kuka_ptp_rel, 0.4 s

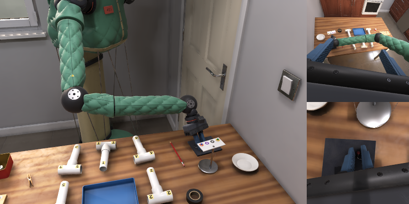R joints 39 41 -58 91 -160 73 73, 863 -328 824, 51 -26 -82, -44 -90 1, 16. L joints 166 37 -135 143 -17 2 -26, 464 -39 1500, 30 -81 -50, -94 -34 -1, 110. Torso joints 839. Camera 1092 -1199 1590, -42 75 -51, 87 49 0

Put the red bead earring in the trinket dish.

R: PTP_REL {A1 0.03, A2 0.00, A3 0.02, A4 -0.06, A5 0.13, A6 0.01, A7 -0.09}
R: GRIP(9.8)
